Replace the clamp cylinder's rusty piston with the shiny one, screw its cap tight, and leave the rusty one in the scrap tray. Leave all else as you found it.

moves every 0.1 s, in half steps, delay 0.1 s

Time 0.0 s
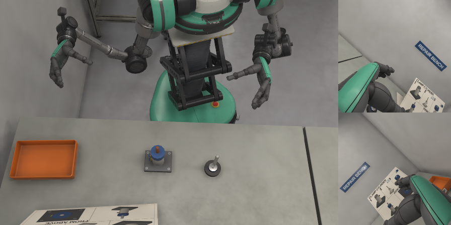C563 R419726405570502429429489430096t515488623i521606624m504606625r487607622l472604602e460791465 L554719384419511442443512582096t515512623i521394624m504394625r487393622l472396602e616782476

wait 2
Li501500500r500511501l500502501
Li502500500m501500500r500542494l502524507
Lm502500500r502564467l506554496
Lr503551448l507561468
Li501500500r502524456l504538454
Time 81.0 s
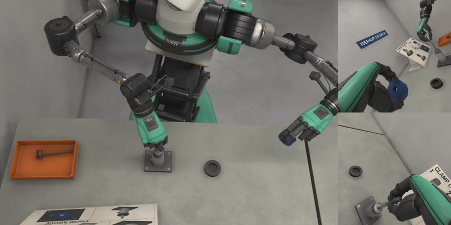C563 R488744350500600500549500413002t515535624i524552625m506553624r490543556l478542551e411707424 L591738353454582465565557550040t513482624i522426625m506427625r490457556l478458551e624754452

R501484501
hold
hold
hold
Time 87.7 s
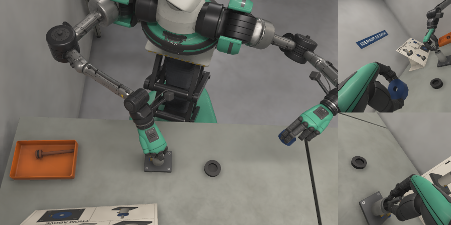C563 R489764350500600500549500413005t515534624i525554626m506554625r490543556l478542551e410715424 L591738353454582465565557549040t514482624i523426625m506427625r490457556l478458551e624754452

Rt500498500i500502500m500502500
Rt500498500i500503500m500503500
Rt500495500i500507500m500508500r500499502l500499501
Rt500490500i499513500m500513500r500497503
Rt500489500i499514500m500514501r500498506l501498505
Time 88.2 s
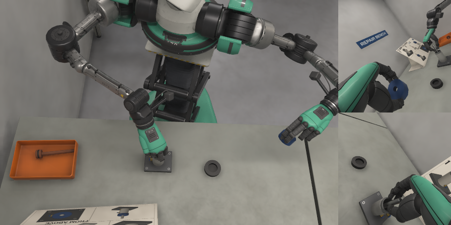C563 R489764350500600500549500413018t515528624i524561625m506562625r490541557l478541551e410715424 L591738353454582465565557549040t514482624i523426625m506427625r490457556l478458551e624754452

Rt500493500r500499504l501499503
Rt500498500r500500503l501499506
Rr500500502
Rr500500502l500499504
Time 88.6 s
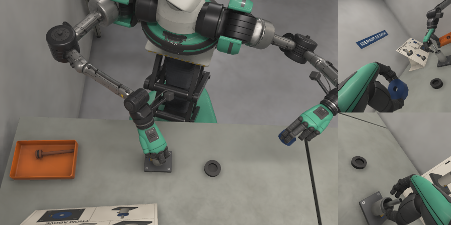C563 R489764350500600500549500413034t515522624i524571625m506571626r490540562l479540557e410715424 L591738353454582465565557549040t514482624i523426625m506427625r490457556l478458551e624754452

R500498500r500500502l500500502
Rr500500502l500500501 L497498500
Rr500500502 L486496494503492500500
R499494501r500500502 L472494488504482499500
R499474501 L458492482507474496500
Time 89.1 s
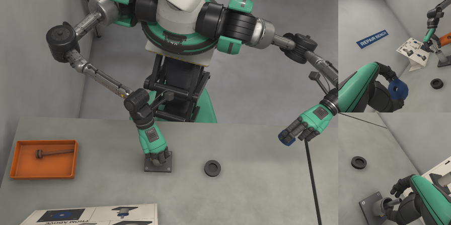C563 R489764350500600500549500413034t515522624i524571625m506571626r490540565l478539559e410715424 L590738352456582465563557553040t514482624i523426625m506427625r490457556l478458551e625753453

R499452501e500476503 L448490481510468496500
R499436501499498499500e503466503 L444488479510464496500
R497426503496498496500 L444488479509464497500
R489414505489496491500 L442488480509464497500e514462486
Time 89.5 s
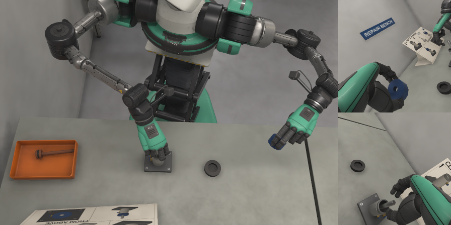C563 R488754350501600500549499413034t515522624i524571625m506571626r490540566l478539559e409710425 L580736347467586461551551570040t514482624i523426625m506427625r490457556l478458551e627746453

R473414512485492490500 L441492482509464497500e515462475
R442436520482490487500 L440490483509464497500e514456459
R412468527482490487500 L439492486510464496500e511452445
R393486530482492487500 L438492487510464496500e508450434
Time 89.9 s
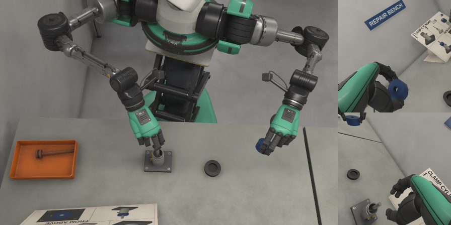C563 R481739352509599488553485417034t515522624i524571625m506571626r490540566l478539559e398710436 L568735343479589460531545584040t514482624i523426625m506427625r490457556l478458551e630737445

R392492532485492487500 L439494489510464496500
R395494532485490487500 L442496492510464496500
R396494530485490487500 L444496493509464497500
R395494532485492490500 L443498496509464497500
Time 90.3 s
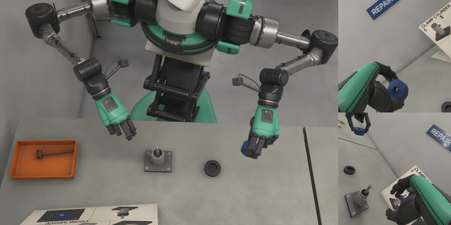C563 R459737358519595477556470423034t515522624i524571625m506571626r490540566l478539559e385718456 L556734341491592463509538592040t514482624i523426625m506427625r490457556l478458551e629725427

R395494532485492490500 L442498497510464496500
R395494532485490487500 L442498497510464496500
R395494532485490487500e487512579 L442498497510464496500
R396494530485490487500e493506571 L441498502510462499500e423428414
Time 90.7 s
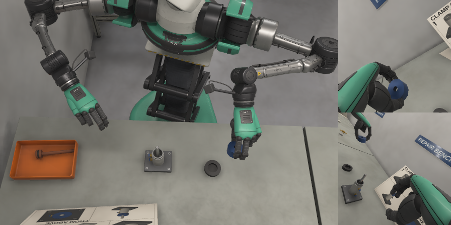C563 R440735364528591468557458430034t515522624i524571625m506571626r490540566l478539559e381722470 L546734341501594467489533594040t514482624i523426625m506427625r490457556l478458551e622713412

R400492529485490487500 L439500503508462500500e415430423
R416494525487492490500 L438500502508464503500
R435498518490494493500 L436502503507464504500
R464500509 L435502504507464507500e408462450
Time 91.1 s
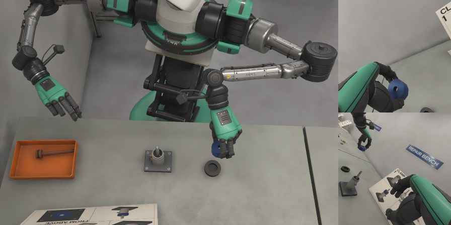C563 R418733370538583459557444439034t515522624i524571625m506571626r490540566l478539559e380723484 L532734341509596475461526588040t514482624i523426625m506427625r490457556l478458551e600698392

R487498504 L436504506507466507500e407456464
R500498500500500500500 L436504506507466507500e404446478
R501498501 L436504509507464507500e404448487
L436502511507464507500e403454494
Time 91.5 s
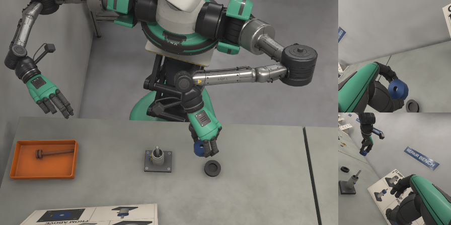C563 R415733370539582458557443441034t515522624i524571625m506571626r490540566l478539559e380724485 L518735343509598482438520576040t514482624i523426625m506427625r490457556l478458551e580688387

L435502510507464507500e404458501
L435504510507464507500e402464505
L438504510507464507500e405470511
L438506513507464507500e406478515
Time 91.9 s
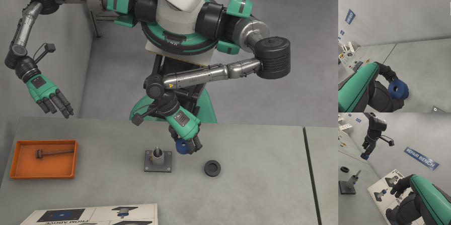C563 R415733370539582458557443441034t515522624i524571625m506571626r490540566l478539559e380723485 L505736345508599489419513557040t514482624i523426625m506427625r490457556l478458551e559680388

L439506512507464507500e411486517
L442508509505466509500t505454482i499524493m499520493e419504508
L449516507505466509500e434520500
L463528508507464507500
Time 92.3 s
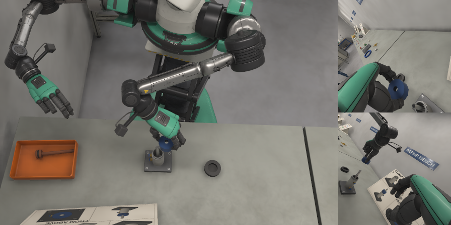C563 R415733371539582458557443441034t515522624i524571625m506571626r490540566l478539559e380723485 L492738348505600495407506535040t514482624i524426625m506427625r490457556l478458551e542681389

L474534505506466506500
L486536503506472506500
L493530501504480504500
L500518500503488503500
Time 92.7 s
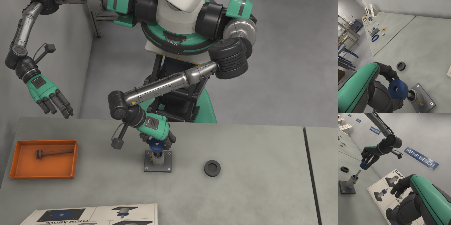C563 R415733370539582458557443441034t515522624i524571625m506571626r490540566l478539559e380723485 L487745349501600500401501513040t512482624i525427625m506427625r490457556l478458551e536687387

L501506501
Lt508454482i496523493
hold
hold
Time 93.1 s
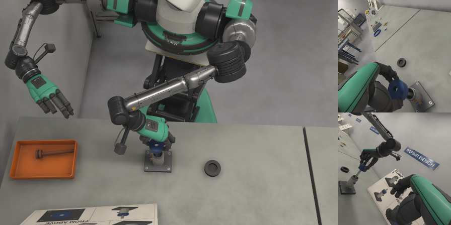C563 R415733370539582458557443441034t515522624i524571625m506571626r490540566l478539559e380723485 L487747349500600500400500510040t513482624i525427625m506427625r490457556l478458551e536688387

hold
L504510501
L507522504
L507530504
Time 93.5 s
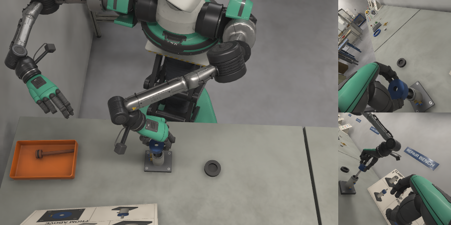C563 R415733371539582458557443441034t515522624i524571625m506571626r490540566l478539559e380723485 L487748349500600500400500510040t514482624i524426625m506427625r490457556l478458551e537688386

L503530503
L501532501
L499534501
L500536500
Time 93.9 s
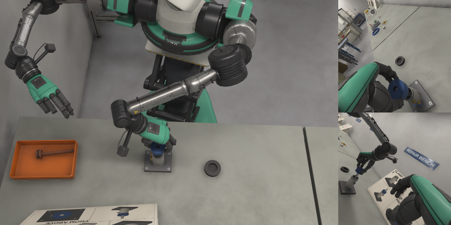C563 R415733370539582458557443441034t515522624i524571625m506571626r490540566l478539559e380723485 L488755349500600500400500510040t514482624i524426625m506427625r490457556l478458551e537691385

L501534501e496508499
L501522501t508454482i497524493
hold
hold
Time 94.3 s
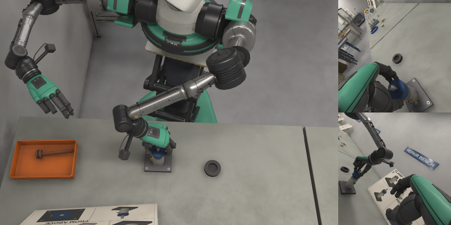C563 R415733370539582458557443441034t515522624i524571625m506571626r490540566l478539559e380724485 L488761349500600500400500510040t515482624i524426625m506427625r490457556l478458551e537692385

hold
hold
hold
L500504500
L503506500
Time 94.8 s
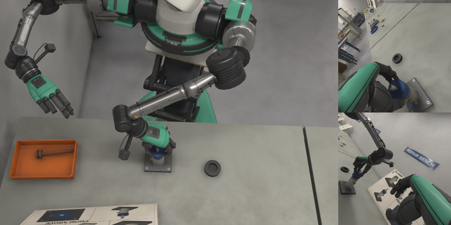C563 R415733370539582458557443441034t515522624i524571625m506571626r490540566l478539559e380724485 L488761349500600500400500510040t516482624i524426625m506428625r490457556l478458551e537693385

L503508503
L501506504
L501506504
L501504501
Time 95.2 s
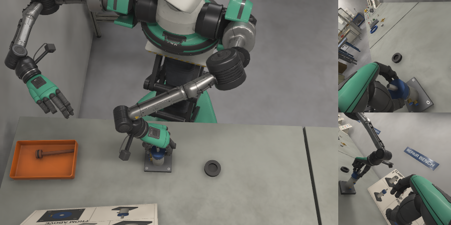C563 R415733370539582458557443441034t515522624i524571625m506571626r490540566l478539559e380724485 L488763350500600500401500510040t516482624i524426625m506428625r490457556l478458551e537693384

L500504497
L500504494
L500504492t504454481m500519493
hold
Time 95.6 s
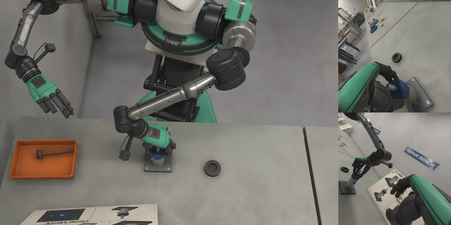C563 R415733371539582458557443441034t515522624i524571625m506571626r490540566l478539559e380724485 L488763349500600500400500510040t515482624i524426625m506428625r490457556l478458551e537694384

L500506497
L501506504
L501506504
hold
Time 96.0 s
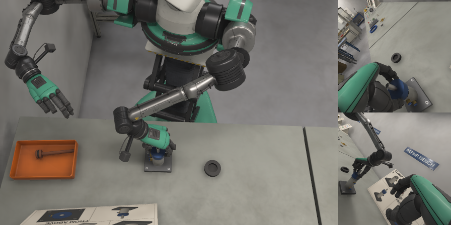C563 R415733371539582458557443441034t515522624i524571625m506571626r490540566l478539559e380724485 L488763349499600500400499510040t514482624i525426625m506427625r490457556l478458551e537693384

hold
L501502501
L501496501
L500492500
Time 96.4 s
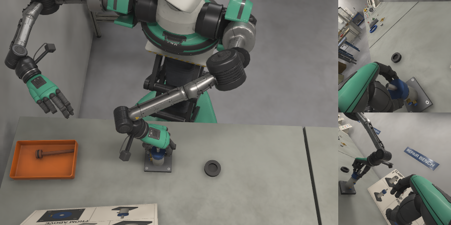C563 R415733371539582458557443441034t515522624i524571625m506571626r490540566l478539559e380724485 L488763349499600500400499510040t514482624i525426625m506427625r490457556l478458551e537693384

L500490500
hold
L501496501
hold
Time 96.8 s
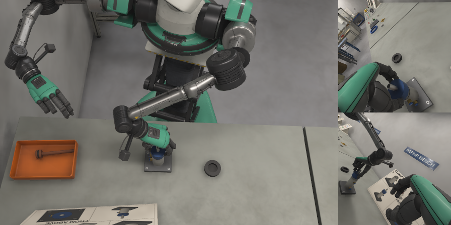C563 R415733371539582458557443441034t515522624i524571625m506571626r490540566l478539559e380724485 L488762349500600500400500510040t514482624i525426625m506427625r490457556l478458551e537693384

Lt507455482i496525492
hold
L500500500
L500502500
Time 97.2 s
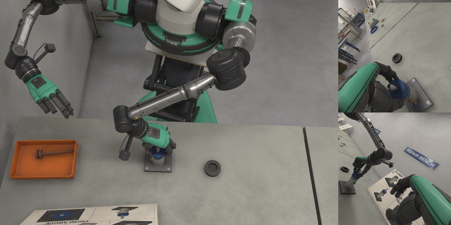C563 R415733370539582458557443441034t515522624i524571625m506571626r490540566l478539559e380724485 L488762349500600500400500510040t516482624i523426625m506427625r490457556l478458551e537693384

L500504500
L501506501
L500506503
L501504501
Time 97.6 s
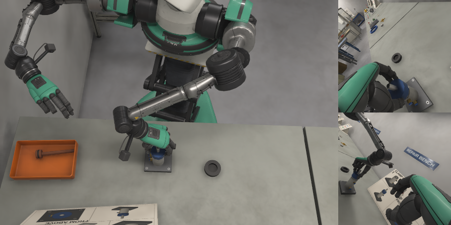C563 R415733370539582458557443441034t515522624i524571625m506571626r490540566l478539559e380724485 L488763349500600500400500510040t516482624i523426625m506427625r490457556l478458551e537693384

L500504497
L500504494
L500504494t504455482
L500506494
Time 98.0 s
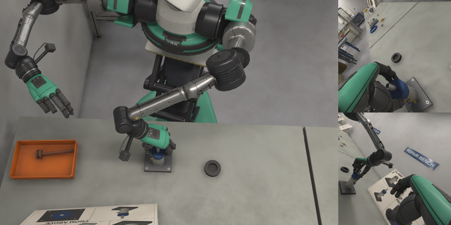C563 R415733371539582458557443441034t515522624i524571625m506571626r490540566l478539559e380724485 L488763349500600500400500510040t515482624i523426625m506427625r490457556l478458551e537694384

L500506497
L501508501
L501506504
hold
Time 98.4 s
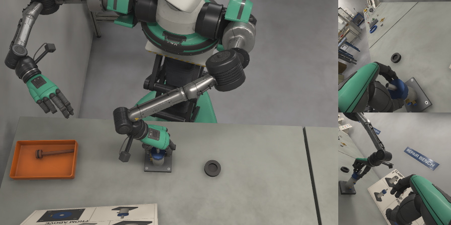C563 R415733371539582458557443441034t515522624i524571625m506571626r490540566l478539559e380724485 L488763349499600500400499510040t514482624i523426625m506427625r490457556l478458551e537694384

L501506501499500499500
hold
hold
L501502499501506501500
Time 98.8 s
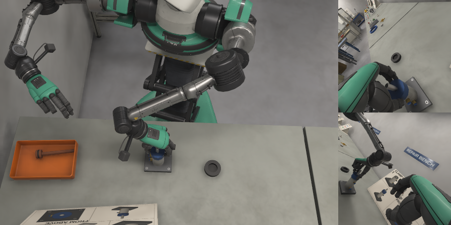C563 R415733371539582458557443441034t515522624i524571625m506571626r490540566l478539559e380724485 L487764349500600500401500510040t514482624i523427625m506428625r490457556l478458551e536694384

L499502499501514501500
L500502500500530503500
L500502500500548503500e521478502
L499502499500576503500
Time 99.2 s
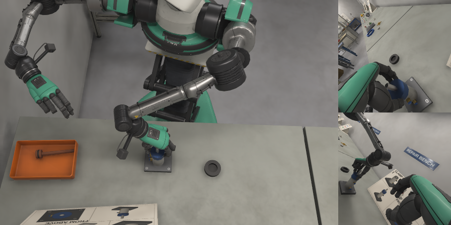C563 R415733371539582458557443441034t515522624i524571625m506571626r490540566l478539559e380724485 L487764349500600500403500525040t515482624i523426625m506428625r490457556l478458551e539692384

L500502500500600503500e565480493
L500502500500612503500
L497502500500614503500
L497502500500614503500
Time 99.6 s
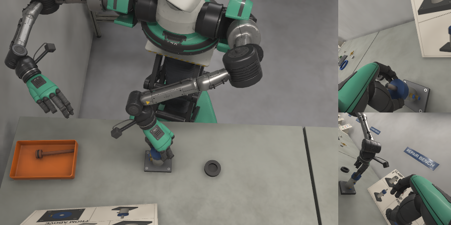C563 R415733371539582458557443441034t515522624i524571625m506571626r490540566l478539559e380724485 L488764349501600499442501582040t515482624i523426625m506427625r490457556l478458551e554688383

L497500503501614504500e606500504
L497500503501614504500
L497500503500612503500e600522509
L499500504500608503500
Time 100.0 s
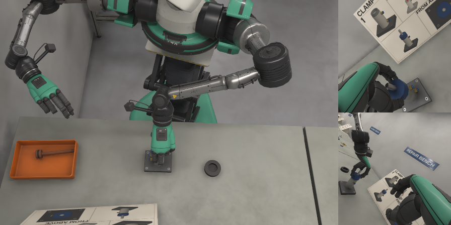C563 R416733370539582458557443441034t515522624i524571625m506571626r490540566l478539559e380723485 L487764348501600500520500598040t514482624i523426625m506427625r490457556l478458551e576690384

L499500504500602503500e569534508
L499500504501594504500
L499500504500586503500
L497498503500582503500e527560491
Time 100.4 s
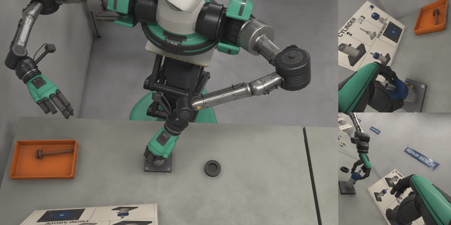C563 R415733370539582458557443441034t515522624i524571625m506571626r490540566l478539559e380723485 L487765349500600499579500561040t513482624i523426625m506427625r490457556l478458551e587697385

Re500500500 L499500501501582501500e512574483
L501500501501584501500
L501500501500590500500
L501500501500602500500
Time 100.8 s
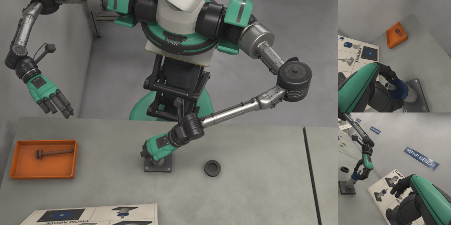C563 R415733370539582458557443441034t515522624i524571625m506571626r490540566l478539559e380723485 L487765349500600500600500505040t514482624i523426625m506427625r490457556l478458551e587710381

L501502501499610501500e427536470
L501502501499614501500
L501502501499614501500
L503502500500614500500e380510485
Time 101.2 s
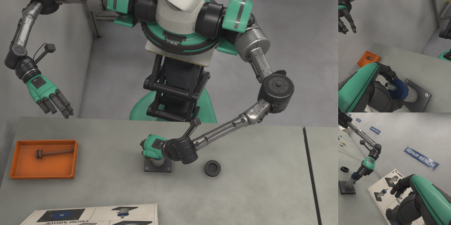C563 R415733370539582458557443441034t515522624i524571625m506571626r490540566l478539559e380723485 L487765349500600500574500433040t514482624i523426625m506427625r490457556l478458551e569717376

L503502500500602500500
L503502500499574499500
L503502500499544499500
L503502500499520499500
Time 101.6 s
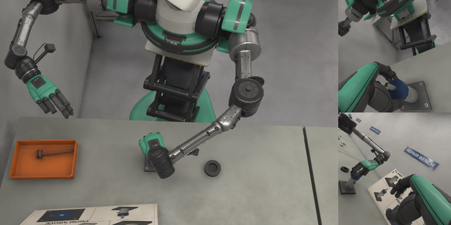C563 R415733370539582458557443441034t515522624i524571625m506571626r490540566l478539559e380723485 L487764349499600501520501402040t514482624i523426625m506427625r490457556l478458551e552718375

hold
hold
Lt505460486i498521494m500517494
L501502499499498499500t502482496i499509498m500507498
L501502499499494499500t500501500i500499500m500499500
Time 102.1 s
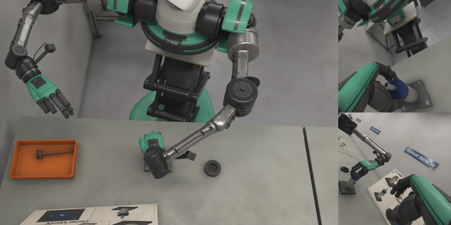C563 R415733370539582458557443441034t515522624i524571625m506571626r490540566l478539559e380723485 L487764349500600501515501401041t514482624i523426625m506427625r490457556l478458551e551718376

L501502499499490499500t500501500i500499500
L501502499499470499500t500501500i500499500m500499500e531494498
L500502497499446499500t501501500i500498500m500498500
L503498497500418500500t501504500i500496500m500496500
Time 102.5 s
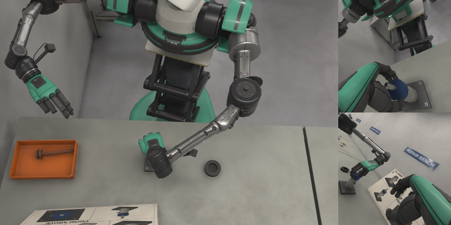C563 R415733370539582458557443441034t515522624i524571625m506571626r490540566l478539559e380723485 L486765349500600500535500406046t513485624i523423625m506424625r490457556l478458551e557717375

L503498497500398500500t502508500i500490500m500491500r500500503l500500503e610492508
L503496497500388500500t502505500i500491500m500493500r500502506l501502505
L501496499500386500500t501501500i500496500m500497500r500501504l501503506e608476526
L500496500500388500500i500502500r500502505l500501503
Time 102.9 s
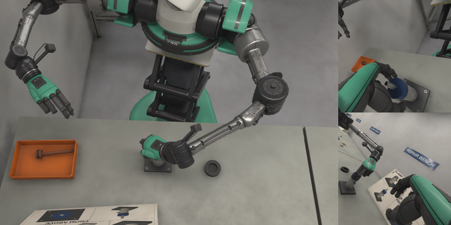C563 R416733370539582458557443441034t515522624i524571625m506571626r490540566l478539559e380723485 L487765348501600500590499456060t515491624i523414625m506417625r490458561l479460555e578715378

L499496501500392503500t500498500i500504500r500502503l500500502e572456531
L500496503500402503500r500502503l500500502e546442528
L500496503500412503500r500500502
L500498503501418501500r500500502
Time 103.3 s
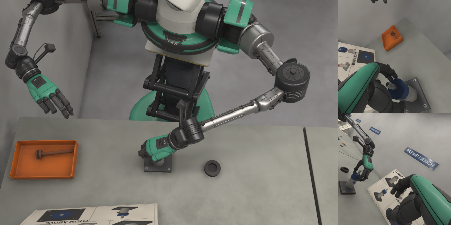C563 R415733371539582458557443441034t515522624i524571625m506571626r490540566l478539559e380723485 L487765348501600500597499526056t515489624i523418625m506417625r490460565l478460558e588704384

L500498503500420500500l500500501
L500498503500420500500e484468504
L499498501499416499500
L499500501500404497500l501501501
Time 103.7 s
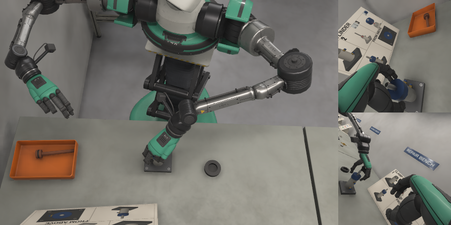C563 R415733371539582458557443441034t515522624i524571625m506571626r490540566l478539559e380724485 L487765349500600500566500575056t515489624i523418625m506417625r490460566l478460559e585697385

L500500500500392497500e422470486
L500500500500388497500
L500498500500386497500e396476489
L500500503501386496500
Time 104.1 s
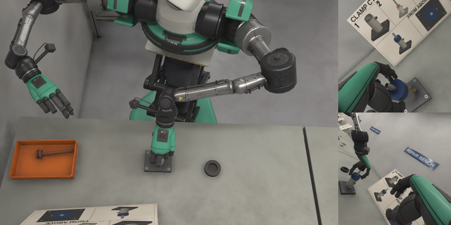C563 R415733371539582458557443441034t515522624i524571625m506571626r490540566l478539559e380723485 L487765349499600500493500600056t515489624i523418625m506417625r490460566l479461560e568692382

L500500503501386496500
L500500503501388496500e400514497
L500500503501388496500
L500500503503386497500
